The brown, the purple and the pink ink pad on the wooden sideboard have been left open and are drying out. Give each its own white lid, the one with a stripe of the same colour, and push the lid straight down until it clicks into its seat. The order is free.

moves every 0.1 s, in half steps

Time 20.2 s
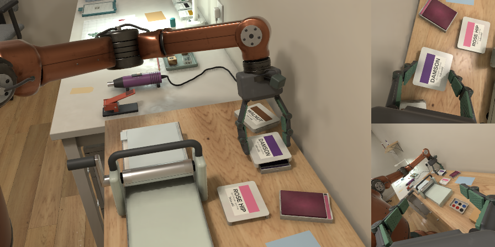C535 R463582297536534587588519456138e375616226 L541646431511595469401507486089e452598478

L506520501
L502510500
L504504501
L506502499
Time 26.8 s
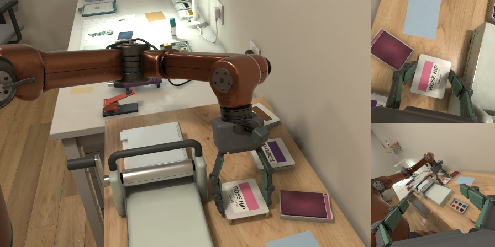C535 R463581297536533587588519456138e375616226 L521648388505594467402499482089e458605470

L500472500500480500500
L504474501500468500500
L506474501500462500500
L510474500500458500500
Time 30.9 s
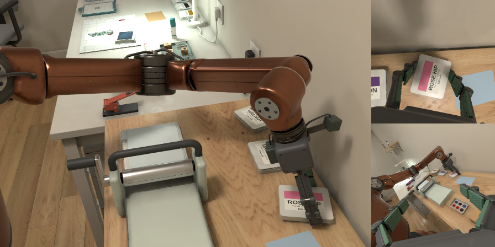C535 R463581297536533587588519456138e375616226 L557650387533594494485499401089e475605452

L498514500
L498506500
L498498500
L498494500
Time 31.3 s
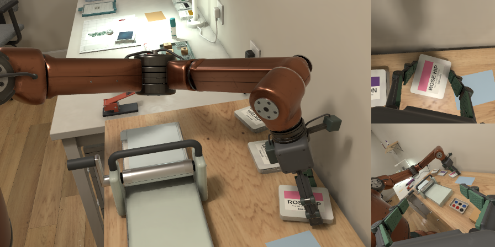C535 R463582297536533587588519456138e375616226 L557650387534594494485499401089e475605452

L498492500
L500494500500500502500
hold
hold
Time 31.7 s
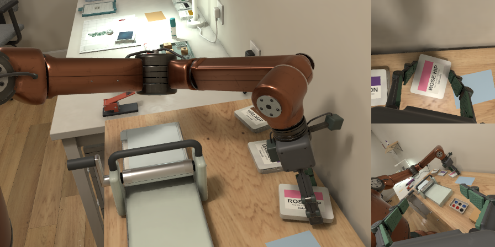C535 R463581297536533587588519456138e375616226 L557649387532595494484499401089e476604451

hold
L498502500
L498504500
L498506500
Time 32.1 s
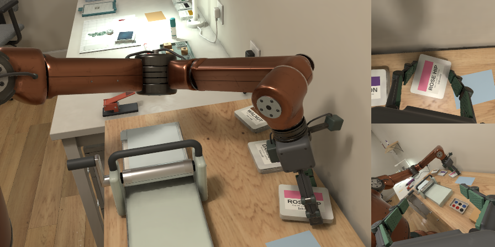C535 R463581297536533587588519456138e375616226 L557650387532594494485499401089e476605452

L500504500500500500513
hold
hold
hold
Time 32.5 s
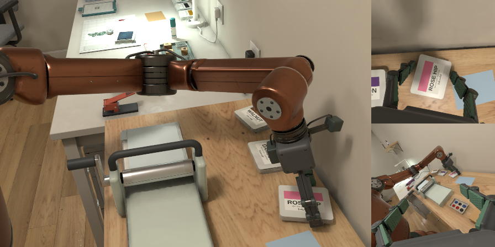C535 R463581297536533587588519456138e375616226 L557650387532595494485499401102e475605451

L498494500
L498478500
L498456500e506488499
L494432501
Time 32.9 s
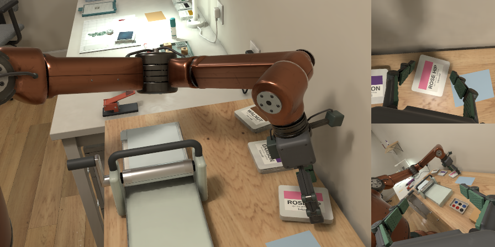C535 R463582297536533587588519456138e375616226 L557646387532594494485499401102e476604452

L487418501
L475408502
L460406505
L443410505
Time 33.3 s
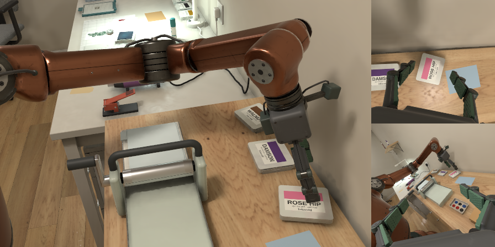C535 R463581297536533587588519456138e375616226 L552630388533594494485499401102e477597453

L437416506
L441434505e489446530
L454450504e490452526
L472472504
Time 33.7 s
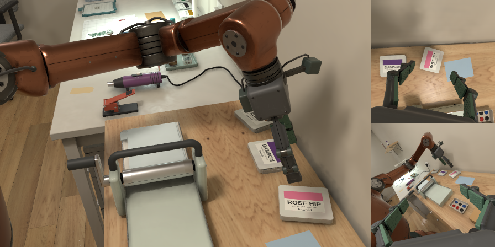C535 R463581297536533587588519456138e375616226 L543619389533594494485499401102e475589459

L485488501
hold
hold
hold
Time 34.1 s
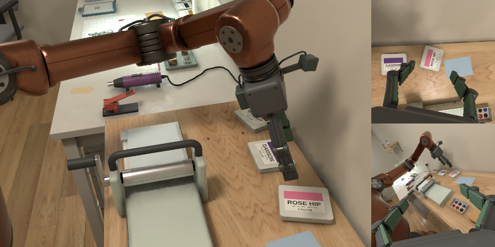C535 R463581297536533587588519456138e375617226 L542618389532594494485499401102e475587459

hold
hold
hold
hold
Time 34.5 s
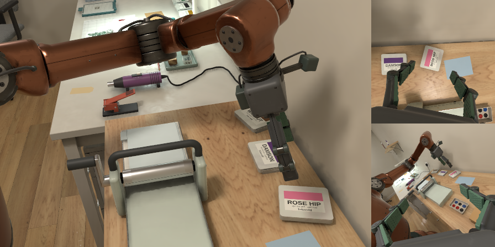C535 R463581297536533587588519456138e375617226 L542619389532595494485499401102e475587459

hold
hold
hold
hold
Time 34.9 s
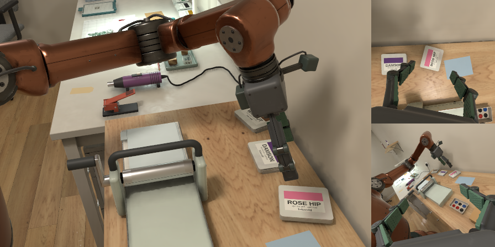C535 R463581297536533587588519456138e375616226 L542619389532595494485499401102e475587459

done
